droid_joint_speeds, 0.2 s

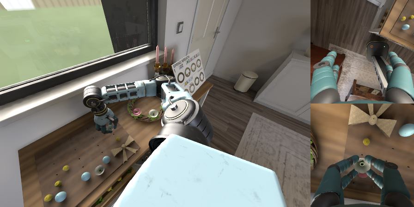R joints 50 62 -56 114 -107 95 142, 429 -265 82, 1 0 -100, 10 99 0, 12, tips 19 -14 130, 19 14 131, -19 17 130, -19 -18 130. L joints 119 81 -92 126 -70 108 -42, 345 306 282, 0 0 -100, 0 -100 0, 112, tips 19 66 131, 19 -66 131, -19 -66 131, -19 66 131. Torso joints 698. Base. Head -67 45. Camera 84 -74 581, 27 -65 -71, -92 -39 0

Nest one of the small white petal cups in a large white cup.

[0.00, 0.00, 0.01, 0.00, 0.01, 0.01, 0.00, 1.00, 0.001, 0.008, -0.004, 0.000, 0.002, -0.002, 0.000, -0.001, 0.000, 0.000, -0.002, 0.000, 0.00, 0.00, 0.00, 0.00, 0.00, 0.00, 0.00, 0.00, 0.000, 0.000, 0.000, 0.000, 0.000, 0.000, 0.000, 0.000, 0.000, 0.000, 0.000, 0.000, 0.000, 0.000, 0.000, 0.00, 0.00, 0.00]
